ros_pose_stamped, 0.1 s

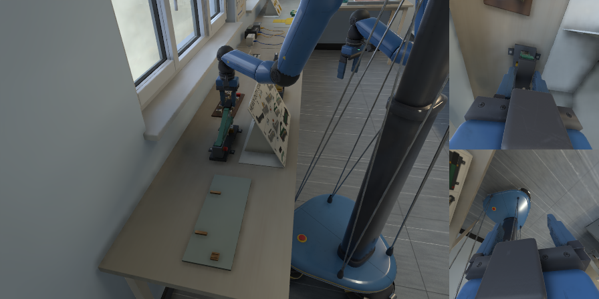R 260 -240 985, 0 0 -100, 0 -100 0, 94. L 534 234 893, 1 -1 -100, -77 -64 0, 40. Base. Camera -397 892 1501, 66 -44 -61, -59 -81 -6
right_pose: {position: {x: 0.2602, y: -0.2398, z: 0.9846}, orientation: {x: 1.000, y: 0.000, z: 0.000, w: 0.000}}
right_gripper: {position: 0.0940}
left_pose: {position: {x: 0.5337, y: 0.2343, z: 0.8934}, orientation: {x: 0.906, y: -0.424, z: 0.005, w: 0.001}}
left_gripper: {position: 0.0400}
base: {forward: 0.0000, left: 0.0000, turn_left: 0.000}

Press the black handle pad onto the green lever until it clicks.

left_pose: {position: {x: 0.5337, y: 0.2343, z: 0.8968}, orientation: {x: 0.906, y: -0.424, z: 0.005, w: 0.001}}
base: {forward: 0.0002, left: 0.0001, turn_left: 0.000}
